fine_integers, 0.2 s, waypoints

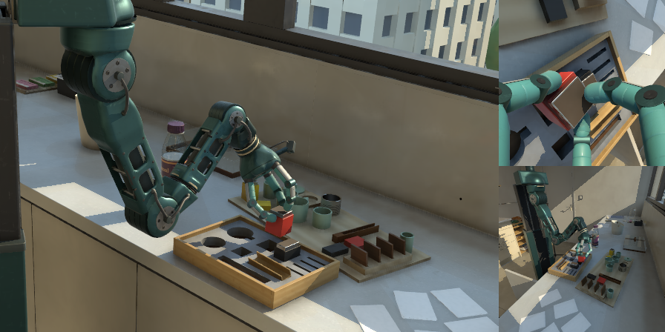R 501 73 986, 36 -57 -74, -52 -78 35, 33, tips 0 -31 152, 10 6 145, -28 16 152. Base. Camera -145 -1353 1663, 34 87 -35, 94 -34 7
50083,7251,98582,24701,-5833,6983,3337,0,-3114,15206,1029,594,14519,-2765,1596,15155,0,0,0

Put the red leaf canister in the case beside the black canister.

48047,6248,97432,23807,-7033,7109,1827,0,-1565,14629,1043,626,14478,-857,492,14355,0,0,0
